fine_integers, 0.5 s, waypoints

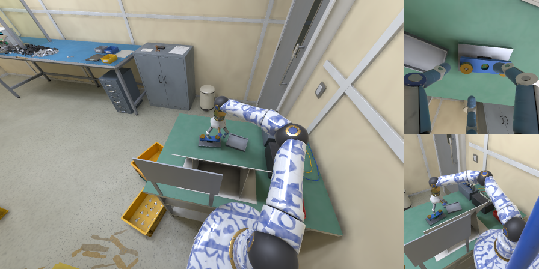R 619 199 107, 16 5 -99, 28 96 9, 89, tips 0 -53 147, 46 26 146, -45 26 146. Base. Head 11 49. Camera 17 167 766, 65 13 -75, 20 -98 0
61850,19909,10749,4315,29612,1089,8927,0,-5255,14660,4585,2637,14640,-4548,2619,14644,0,0,0,1999,8490

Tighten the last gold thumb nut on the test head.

61765,20324,10593,-1971,29161,901,8954,0,-5270,14659,4622,2603,14627,-4518,2647,14657,0,-7,-4,1992,8488
